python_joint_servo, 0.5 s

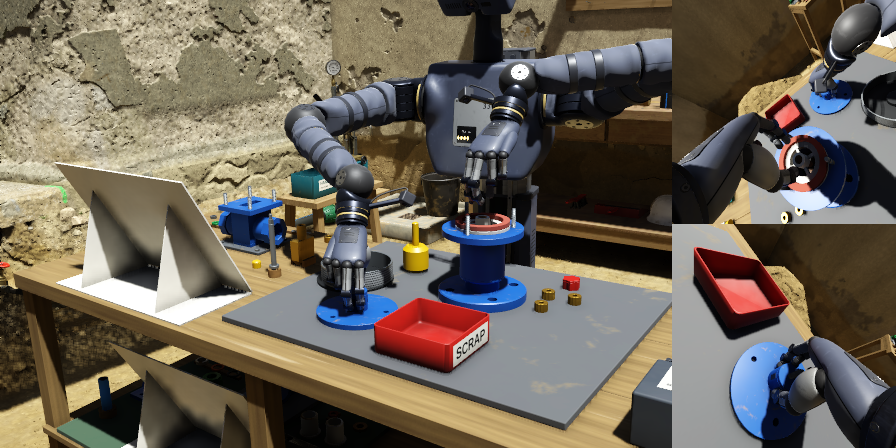R joints 87 19 -103 71 -116 47 -131, 686 -43 39, 1 1 -100, 95 30 1, 30, tips 14 24 124, 24 69 125, 4 70 126, -10 43 56, -22 42 51. L joints 118 47 -108 119 74 -65 66, 520 139 212, 0 0 -100, -98 19 0, 36, tips 15 -21 124, 23 -72 125, 7 -72 125, -10 -40 66, -21 -39 59. Torso joints 677. Camera 1776 532 536, -84 -47 -27, -48 88 -5
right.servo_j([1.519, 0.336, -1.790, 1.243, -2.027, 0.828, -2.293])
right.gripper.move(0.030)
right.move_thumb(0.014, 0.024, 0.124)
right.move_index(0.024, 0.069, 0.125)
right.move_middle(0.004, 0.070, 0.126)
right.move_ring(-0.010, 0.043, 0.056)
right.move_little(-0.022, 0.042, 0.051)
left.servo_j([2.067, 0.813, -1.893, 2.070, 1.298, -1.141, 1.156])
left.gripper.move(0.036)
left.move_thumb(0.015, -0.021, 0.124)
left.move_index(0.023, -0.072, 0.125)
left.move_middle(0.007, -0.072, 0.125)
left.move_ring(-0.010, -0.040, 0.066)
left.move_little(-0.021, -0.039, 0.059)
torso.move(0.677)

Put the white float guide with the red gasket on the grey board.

right.servo_j([1.519, 0.335, -1.792, 1.245, -2.026, 0.832, -2.292])
right.gripper.move(0.015)
right.move_thumb(0.018, 0.063, 0.107)
right.move_index(0.021, 0.049, 0.118)
right.move_middle(0.005, 0.048, 0.116)
right.move_little(-0.021, 0.042, 0.051)
left.servo_j([2.026, 0.816, -1.910, 2.087, 1.238, -1.122, 1.189])
left.move_thumb(0.015, -0.022, 0.124)
left.move_middle(0.006, -0.072, 0.125)
